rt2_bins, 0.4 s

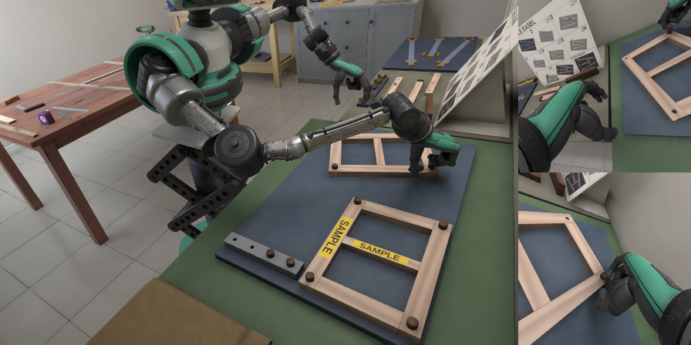R 683 -111 38, 4 2 -100, 76 65 4, 12, tips 17 27 106, 18 65 103, 7 44 74, -10 40 65, -22 40 59. L 457 165 93, 4 -18 -98, -98 -18 -1, 64, tips 15 -7 124, 24 -86 125, 7 -86 125, -10 -41 66, -21 -39 60. Base. Camera 603 -828 519, -38 73 -56, 92 37 -13

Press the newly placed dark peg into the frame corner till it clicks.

0 128 128 128 128 128 128 215 128 128 128 127 131 131 128 128 128 128 128 128 128 128 128 128 128 128 128 128 128 85 128 128 128 128 128 128 128 128 128 128 128 128 128 128 128 128 128 128
